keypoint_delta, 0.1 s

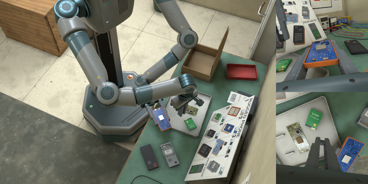R 165 1314 757, 0 100 3, -79 1 -61, 11. L 68 1365 739, 38 6 -92, -92 0 -38, 57. Camera 1428, -3 83 56, 100 4 0

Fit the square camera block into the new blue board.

R453497460496500495498499509 L500500500509500504491500496
